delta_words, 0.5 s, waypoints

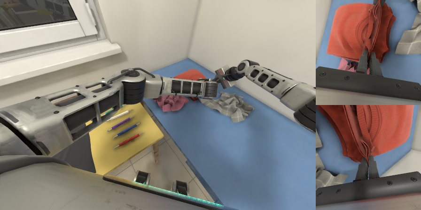R 342 430 517, -21 81 54, -46 -57 68, 5. L 221 428 434, 14 71 69, 45 57 -68, 7. Base. Head 12 52. Camera 1277, 0 79 62, 100 0 0

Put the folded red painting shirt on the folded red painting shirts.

R right 7 up 1 near 7 tipnear 5 tipright 4 open 21 L right 5 up 1 near 8 tipnear 5 tipright 3 open 26 B500500500
